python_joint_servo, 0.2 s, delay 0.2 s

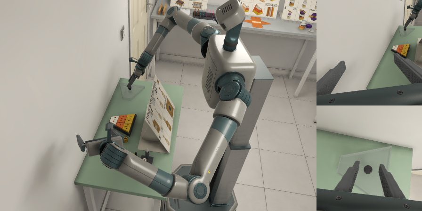R joints 79 74 -123 112 32 -42 -97, 525 -502 85, 44 -9 -89, -20 -98 0, 52. L joints 46 51 -15 91 -75 82 -51, 669 322 459, 34 -81 -48, -94 -32 -12, 128. Torso joints 926. Base. Camera 522 1122 1350, -10 -73 -67, -99 9 5
right.servo_j([1.381, 1.290, -2.151, 1.946, 0.560, -0.731, -1.701])
right.gripper.move(0.052)
left.servo_j([0.797, 0.884, -0.255, 1.592, -1.310, 1.427, -0.886])
left.gripper.move(0.128)
torso.move(0.926)
base.move(0.000, 0.000, 0.000)

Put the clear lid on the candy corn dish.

right.servo_j([1.310, 1.250, -2.141, 1.897, 0.493, -0.699, -1.633])
